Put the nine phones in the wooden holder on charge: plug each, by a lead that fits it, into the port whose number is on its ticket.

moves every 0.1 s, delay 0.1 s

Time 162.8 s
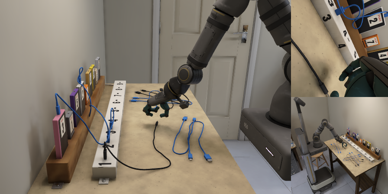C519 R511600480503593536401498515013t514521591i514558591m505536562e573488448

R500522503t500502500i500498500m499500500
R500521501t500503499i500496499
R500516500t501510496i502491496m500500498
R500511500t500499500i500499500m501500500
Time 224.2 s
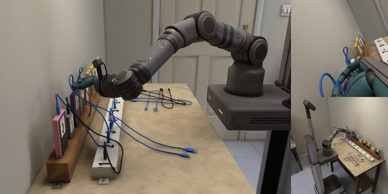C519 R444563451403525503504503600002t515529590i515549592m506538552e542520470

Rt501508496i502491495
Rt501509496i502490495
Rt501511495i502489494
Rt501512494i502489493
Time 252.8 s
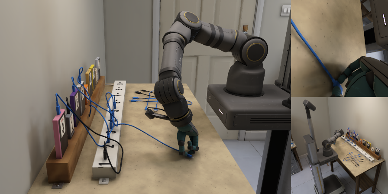C519 R533608424500593464570525567002t515529590i515550590m506536557e534521489

Rm500501499
hold
hold
R498503499503500496500
R498504499507500492500m500500499
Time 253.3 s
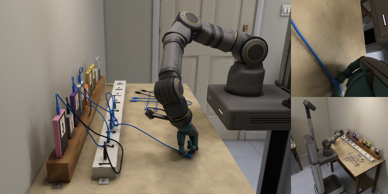C519 R533608424500593464570525567002t515529590i515550590m506537556e534521489

R498504499510500490500
R499504499511500489500t500503499
R499504499511500488500m500500499
R499504500510499489500
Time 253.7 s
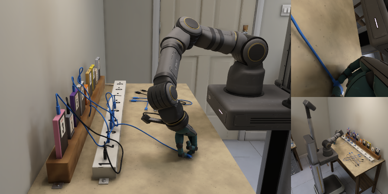C519 R533608424509596474572512568002t515528590i515550590m506537555e534526484

R500503500507499492500
hold
hold
hold
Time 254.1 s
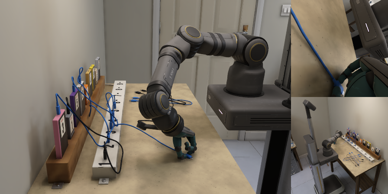C519 R533608424519597483572498569002t515529590i515550590m506537554e535532478

hold
R499489503501500501500t501506498i501495498
R498475506502499504500t502510496i502492497
R492460517506497512500i502491496m500500499
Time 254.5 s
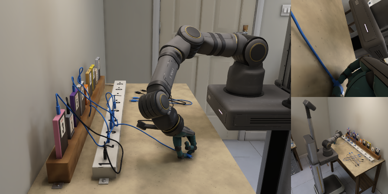C519 R532607425519597484572498569002t515529590i515550591m506537554e535532478

R487455530509494519500t501510495i501490495
R481459544512492524500t501510495i501490495
R477467553513491526500t501511495
R474474558514492527500
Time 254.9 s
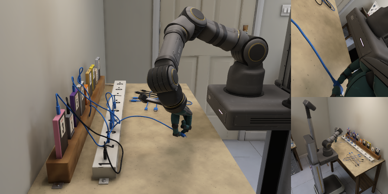C519 R527593435498600494567506574001t515529590i516550591m506537553e537518483

R473477560513493527500
R473478561513494526500
R472479562513495525500
R472479562514496524500
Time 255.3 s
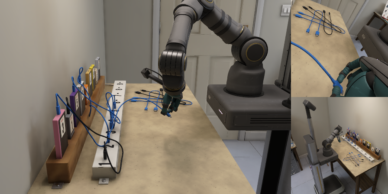C519 R517586455468594506557514581001t515530590i517550592m506537553e543502492

R472480561514497523500
R472480561514498522500
R471480561514498521500
R471479561514498519500
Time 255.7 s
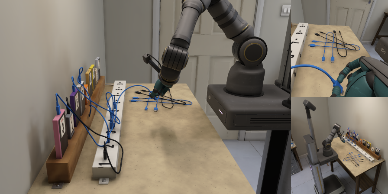C519 R505578478441579519550516585001t515530590i517550592m506537553e553491498

R471479562514497517500
R470480562513496516500
R470480562513494515500
R470480562512492514500
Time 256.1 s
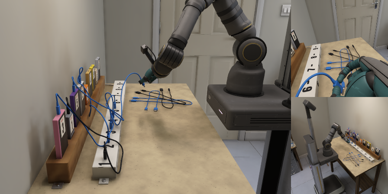C519 R495570498427563527543512589001t515530590i517550592m506537553e559487502

R470479563511490513500e514492515
R469479563510487512500e515492517
R467480561509484512500
R458483550508481511500
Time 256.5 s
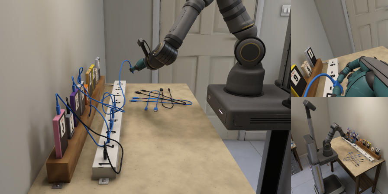C519 R484563518415548522529507595001t514530590i517550592m506537553e564484507

R448487538507479511500t503510495i500490494m500501499
R439493523506477510500
R437499513505477510500
R454502505503483507500
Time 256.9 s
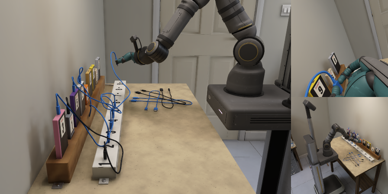C519 R467559527408538506508502600002t516529591i515549591m506538552e562486511

R475502502
hold
hold
hold
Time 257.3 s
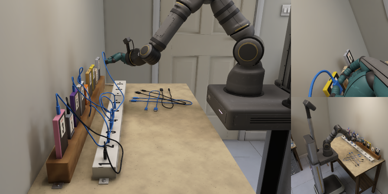C519 R459560527406533496496501600002t516529591i515549591m506538552e557490514

R499500501
hold
hold
R510497509
R519494517501499501500
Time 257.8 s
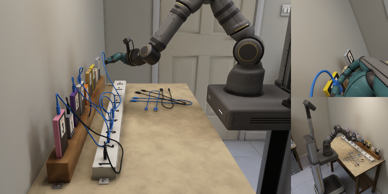C519 R458560527406533496496501600002t517529591i515549591m506538552e557490514

R519493517
hold
hold
hold
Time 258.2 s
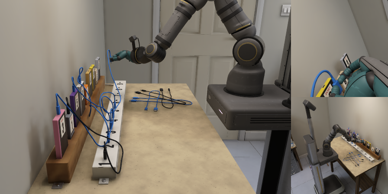C519 R464558532405532496495500600002t517529591i515549591m506538552e561487515

hold
R490501494501500501500
R480503487502500503500
R473504482503500504500
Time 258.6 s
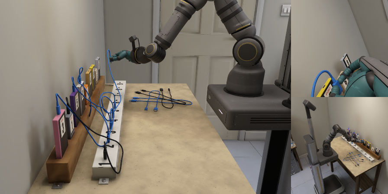C519 R462558531405532496495499600002t517529591i515549591m506538552e560487515

R471504481504500505500t500511494
R471504481504500505500
R471505481504500505500
R471505480504500505500
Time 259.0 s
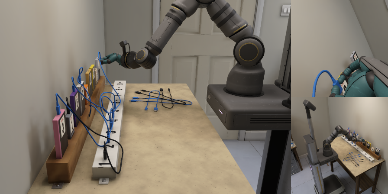C519 R453559525404527497496495600002t516529591i515549591m506538552e552493514

R472505481504499505500
R477505487
R483506494e487516501
R490505498
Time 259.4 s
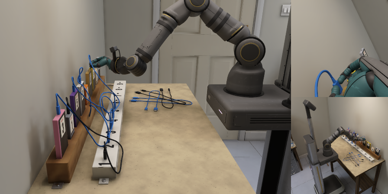C519 R444561519403522498495490599002t516529591i515549591m506538552e545501512

hold
hold
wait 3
R501499501499500500500
R501499501498500500500t499511494i502489494
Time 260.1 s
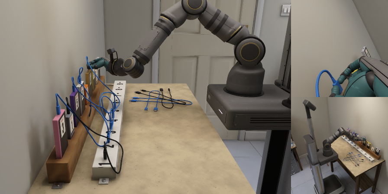C519 R442562518402522497495490599002t516529591i515549591m506538552e543503513

R501500501
R500501500
R500503500
R500503500
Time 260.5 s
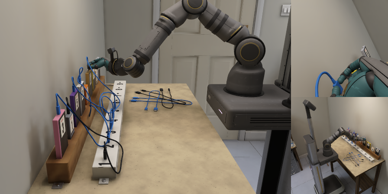C519 R442562519402522497495492600002t515529591i515550592m506538552e543503513

R500504501
R500503501
hold
hold
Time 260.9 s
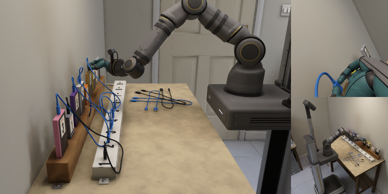C519 R442563519402522497495492600002t515529591i515550592m506538552e542504513

hold
hold
hold
hold
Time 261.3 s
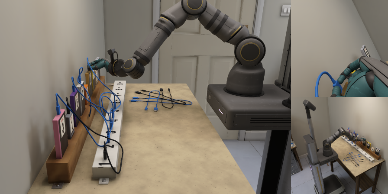C519 R442563519402522497495492600002t515529590i515549592m506538552e542504513

hold
hold
R500500500
R500498500
R500497499
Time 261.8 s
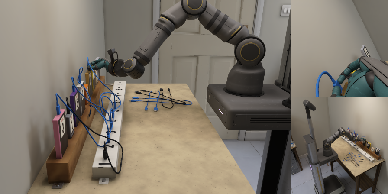C519 R442563519402522497495492600002t515529590i515549592m506538552e543504513

hold
hold
hold
hold
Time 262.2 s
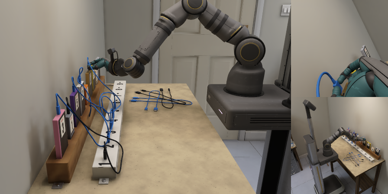C519 R442563518402522497495492600002t514529590i515549592m506538552e543503513

R500499500496503499500
R500498500492505497500
R500497500489507496500
R500498500489507496500
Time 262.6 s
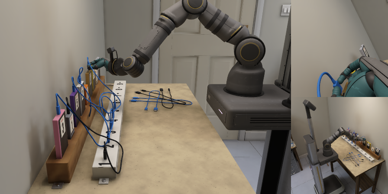C519 R442562518403523499498496600002t514529590i515550592m506538552e543503512

hold
hold
hold
R500499500499500500500
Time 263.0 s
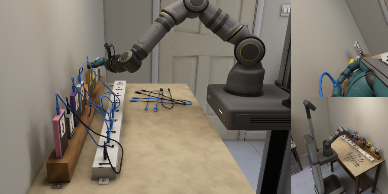C519 R442562518404526502504505600002t514529590i515550592m506538552e544502512

hold
hold
R500500501
hold
R500500502499501500500t502511494i502489493
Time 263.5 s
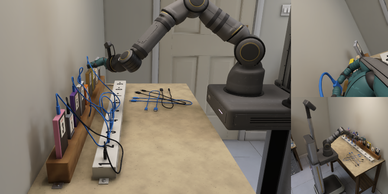C519 R442562518404526502504506600002t514529590i515550592m506538552e544502513

hold
R500501501
R500502501
R500503501
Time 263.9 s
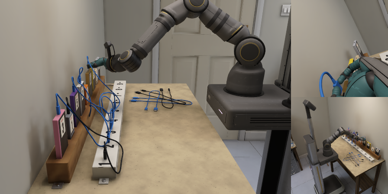C519 R442562518404526503504507600002t514529590i515549592m506538552e544502513

R500503501
R500503500
R500503500
hold
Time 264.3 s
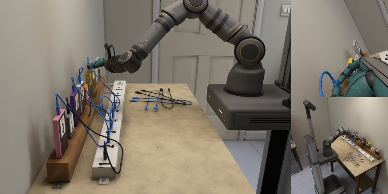C519 R442563519404526503505507600002t515529590i515549592m506538552e543502513

hold
hold
R500502500t502517490i503484489m500499501
Rt503521487i504481486
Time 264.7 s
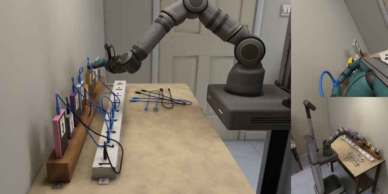C519 R442563519404526503505507600002t515529591i515549592m506538552e543503513

R500503499501500500500t503521486i504481485
R499503499t503522486i504480485
R499503499m500501499
R499503499501500499500
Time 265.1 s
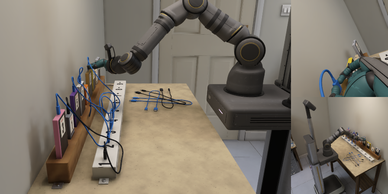C519 R442564519403526503505506600001t516529591i516549591m506537553e543503512

hold
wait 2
R499503499
R499503499501499500500
R499504499504497500500
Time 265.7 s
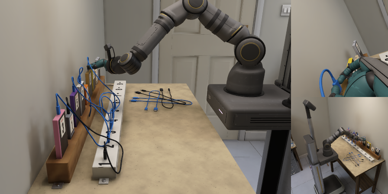C519 R442564519404526504505505600002t516529591i516549591m506538552e543503512

R499504499507494500500
R499505499509492500500
R499505499509491500500
R499505499507494499500
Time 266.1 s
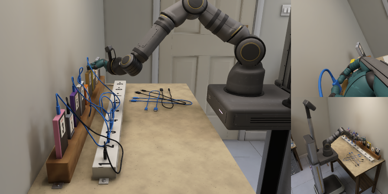C519 R442564518403525499499497600002t517529591i515549591m506538552e543503512

hold
hold
hold
R499505499500498500500
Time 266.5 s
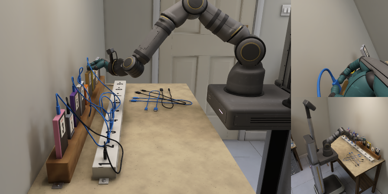C519 R442564518403526497495492600002t517530591i515549591m506538552e543503512

R499506499501497500500
R499506500
R499507500502497499500
hold
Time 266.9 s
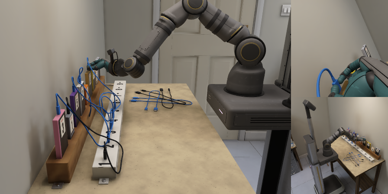C519 R442564518403525495493491599001t517530591i515549591m506538552e543503512

R498507500
R498507500t499521485
R498507499
R499508499
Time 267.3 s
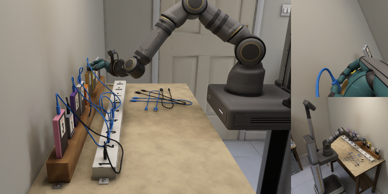C519 R442564518403525494491489599001t518530591i515549591m506538552e543503513

hold
hold
R498509500
R498509500500500499500
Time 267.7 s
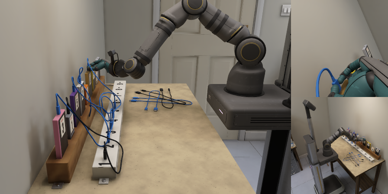C519 R442565518403525494491489599001t518530591i515550591m506538552e542504513

R498509500
R499507499
R499508499
hold
